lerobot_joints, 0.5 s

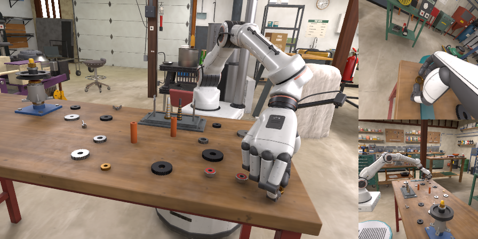R joints -37 47 61 -45 52 53, 755 446 -3, 3 14 -99, 98 -17 0, 19, tips 24 39 154, 24 95 156, 9 62 106, -14 57 94, -30 55 85. Torso joints 357. Base. Camera 1264 429 334, -84 -41 -35, -46 89 5
{"j1.pos": -36.7, "j2.pos": 46.9, "j3.pos": 60.7, "j4.pos": -44.8, "j5.pos": 51.9, "j6.pos": 52.8, "grip.pos": 14, "thumb_x.pos": 23.9, "thumb_y.pos": 38.6, "thumb_z.pos": 154.3, "index_x.pos": 24.0, "index_y.pos": 95.3, "index_z.pos": 156.2, "middle_x.pos": 8.9, "middle_y.pos": 62.1, "middle_z.pos": 105.6, "ring_x.pos": -14.1, "ring_y.pos": 57.2, "ring_z.pos": 93.7, "little_x.pos": -30.1, "little_y.pos": 55.4, "little_z.pos": 84.5, "t1.pos": 357.0, "forward.pos": 0.0, "left.pos": 0.0, "turn_left.pos": 0.0}

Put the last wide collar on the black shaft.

{"j1.pos": -36.7, "j2.pos": 46.8, "j3.pos": 60.8, "j4.pos": -44.9, "j5.pos": 51.9, "j6.pos": 52.8, "grip.pos": 8, "thumb_x.pos": 24.0, "thumb_y.pos": 43.8, "thumb_z.pos": 154.3, "index_x.pos": 24.4, "index_y.pos": 88.4, "index_z.pos": 156.3, "middle_x.pos": 8.9, "middle_y.pos": 62.1, "middle_z.pos": 105.7, "ring_x.pos": -14.2, "ring_y.pos": 57.3, "ring_z.pos": 93.5, "little_x.pos": -30.4, "little_y.pos": 55.5, "little_z.pos": 85.0, "t1.pos": 357.0, "forward.pos": 0.1, "left.pos": -0.2, "turn_left.pos": 0.0}
